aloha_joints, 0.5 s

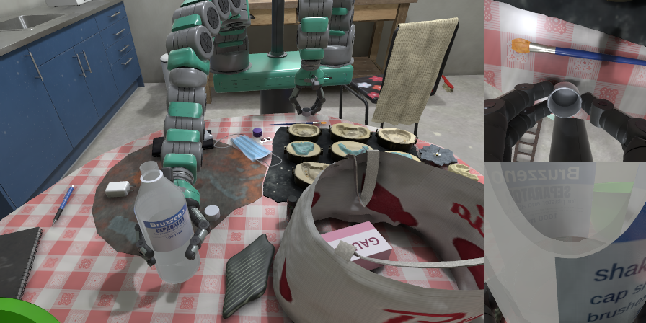R joints -12 23 20 17 -34 -14 99, 991 -327 91, 99 0 -14, 0 -100 1, 49, tips 0 -36 144, 12 30 145, -12 32 145. L joints -26 6 -5 35 24 9 98, 390 41 32, 0 0 -100, 0 -100 0, 26, tips 0 23 145, 12 -20 146, -12 -20 147. Camera 1321 -197 515, -81 1 -59, 5 100 -5
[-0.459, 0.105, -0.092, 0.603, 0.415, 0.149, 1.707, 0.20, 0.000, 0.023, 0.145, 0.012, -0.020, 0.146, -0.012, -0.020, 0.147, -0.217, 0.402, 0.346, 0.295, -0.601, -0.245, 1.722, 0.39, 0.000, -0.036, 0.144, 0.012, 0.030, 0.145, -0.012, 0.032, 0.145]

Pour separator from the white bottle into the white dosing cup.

[-0.437, 0.075, -0.108, 0.585, 0.377, 0.203, 1.758, 0.09, 0.000, 0.018, 0.143, 0.012, -0.016, 0.145, -0.012, -0.016, 0.145, -0.246, 0.350, 0.392, 0.324, -0.599, -0.225, 1.490, 0.28, 0.000, -0.020, 0.141, 0.012, 0.017, 0.143, -0.012, 0.019, 0.143]
